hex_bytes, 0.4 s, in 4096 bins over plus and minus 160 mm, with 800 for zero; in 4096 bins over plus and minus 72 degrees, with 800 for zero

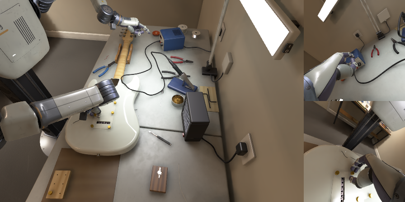R -251 635 417, 1 100 1, -86 0 51, 17, tips 14 31 124, 24 63 125, 7 63 125, -10 40 66, -21 39 60. L -79 579 938, 36 93 9, -90 37 -22, 0, tips 33 -78 94, 29 -110 121, 5 -40 64, -10 -37 59, -22 -37 54. Base. Camera 716, 0 79 61, 100 0 0

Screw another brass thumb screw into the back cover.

7F88057FA8027F42F2D2F800800800800800800800800800800800800800800800800800800800800800FFF800800800800800800800800800800800800800800800800800800
